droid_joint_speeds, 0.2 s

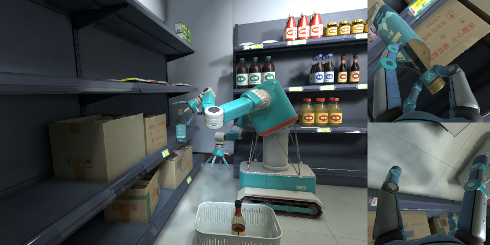R joints 53 -2 -55 82 19 -77 -2, 390 136 262, 11 35 -93, 28 89 37, 126, tips 0 -73 123, 95 0 110, 0 72 123, -95 0 110. L joints 72 65 -27 136 31 -104 -18, 587 282 649, 82 17 -54, -20 98 0, 22, tips 0 18 122, 76 0 121, 0 -17 123, -76 0 121. Torso joints 15. Camera 176 1565 772, 29 -95 -13, -96 -29 -4

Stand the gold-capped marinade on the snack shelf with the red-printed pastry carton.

[0.00, 0.00, 0.00, 0.00, 0.00, 0.00, 0.00, 0.00, 0.000, 0.000, 0.000, 0.000, 0.000, 0.000, 0.000, 0.000, 0.000, 0.000, 0.000, 0.000, 0.44, -0.33, -0.20, -0.32, 0.08, 0.16, -0.33, 0.94, 0.000, 0.000, 0.000, 0.000, 0.000, 0.000, 0.000, 0.000, 0.000, 0.000, 0.000, 0.000, 0.000]
